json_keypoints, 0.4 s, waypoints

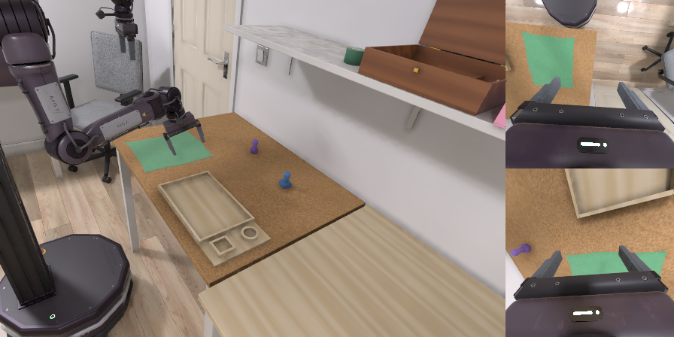R 511 -176 114, 30 -10 -95, -94 12 -31, 110. L 433 223 362, 0 0 -100, 0 100 0, 110. Base. Camera 51 -1122 709, 54 64 -54, 80 -58 11
{"right": {"points": [474.8, -164.0, 227.4, 571.8, -184.3, 133.6, 449.3, -168.4, 93.4]}, "left": {"points": [433.5, 223.5, 481.7, 433.2, 288.5, 361.7, 433.3, 158.5, 361.8]}, "base": [0.0, 0.0, 0.000]}

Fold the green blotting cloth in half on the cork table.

{"right": {"points": [485.2, -111.9, 246.2, 566.8, -112.8, 136.8, 438.2, -112.1, 118.1]}, "left": {"points": [433.3, 223.8, 481.8, 433.1, 288.8, 361.8, 433.2, 158.8, 361.8]}}
